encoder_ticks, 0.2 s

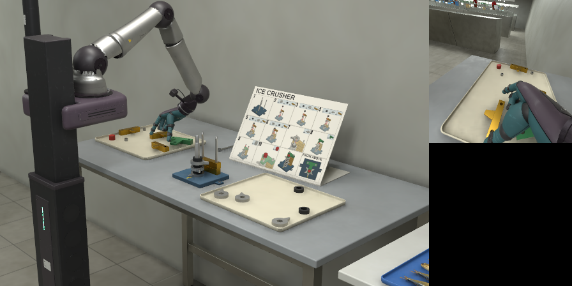R joints -4 68 -8 87 -129 -67 63, 432 100 62, -48 3 -87, 6 100 0, 72, tips 15 -12 123, 15 105 124, 6 43 74, -10 40 66, -21 39 59. Torso joints 860. Base. Camera -1142 -1862 813, 66 69 -30, 72 -69 0
2008,2817,1954,3034,581,1289,2768,72,15,-12,123,15,105,124,6,43,74,-10,40,66,-21,39,59,860,0,0,2048

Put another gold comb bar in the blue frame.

2009,2858,1957,3009,590,1301,2757,72,15,-13,123,15,106,124,6,44,74,-10,40,66,-21,39,60,860,0,0,2048
